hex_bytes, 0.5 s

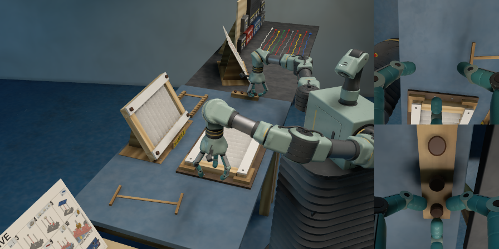R 393 1041 2150, 0 100 0, 77 0 63, 30, tips 0 -23 133, 20 11 132, -20 12 133. L 87 855 1163, 0 100 0, -96 0 -29, 68, tips 0 42 147, 37 -21 146, -36 -21 146. Base. Camera 1886, 0 50 87, 100 0 0

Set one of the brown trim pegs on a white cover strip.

800800800800800800E7280083F7FD7B67DB7FF84B7D77FC80080080080080080084F800800800800800800800800800800800800
